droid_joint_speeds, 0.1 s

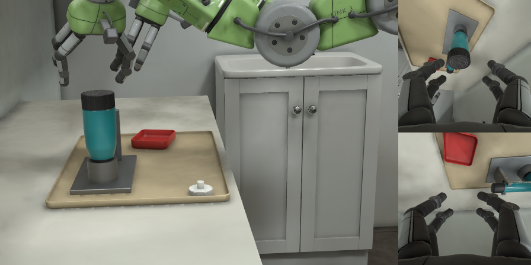R joints 4 -11 67 73 134 130 41, 580 -231 205, 44 -1 -90, 3 100 0, 57, tips 18 -41 147, 18 32 147, -18 32 147, -18 -32 147. L joints -5 25 38 64 150 141 -17, 633 43 223, 19 -42 -88, 94 35 3, 81, tips 18 51 147, 18 -46 147, -18 -46 147, -18 46 147. Torso joints 708. Base. Camera 492 1083 384, -4 -96 -26, -100 5 -2

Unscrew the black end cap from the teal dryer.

[0.00, 0.02, -0.01, -0.02, 0.01, -0.01, 0.00, 0.72, 0.000, 0.061, 0.000, 0.000, -0.044, 0.000, 0.000, -0.044, 0.000, 0.000, 0.044, 0.001, -0.04, 0.06, -0.07, -0.01, 0.07, -0.11, 0.24, 0.36, 0.000, 0.000, 0.000, 0.000, 0.000, 0.000, 0.000, 0.000, 0.000, 0.000, 0.000, 0.010, 0.000, 0.000, 0.000, 0.00]
